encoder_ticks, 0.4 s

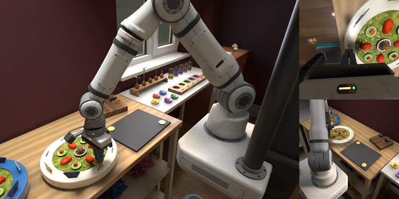R joints -52 38 111 0 32 -39, 364 396 890, -1 -1 -100, 100 2 -1, 2. Torso joints 545. Base. Camera -101 689 1406, 56 -69 -45, -77 -64 3
1451,2477,3307,2050,2413,1606,2,545,0,0,2048

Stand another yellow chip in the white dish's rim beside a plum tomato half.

1453,2484,3307,2050,2406,1604,6,545,0,0,2048
